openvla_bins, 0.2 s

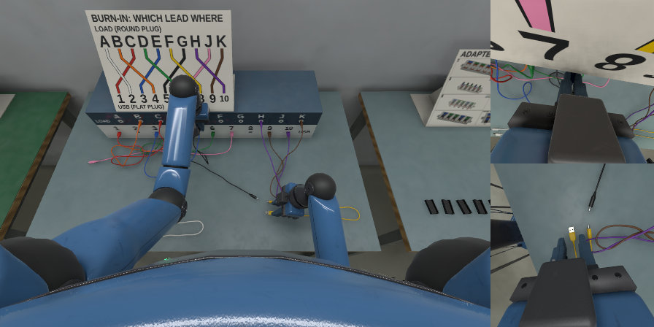R 105 150 762, -38 40 84, 9 -88 46, 26. L -168 -136 840, 0 31 95, 100 0 0, 9. Base. Head 0 62. Camera 803, 0 -47 -88

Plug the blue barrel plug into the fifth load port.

128 128 128 128 128 128 71 128 125 130 128 128 128 0 128 128 128 128 128
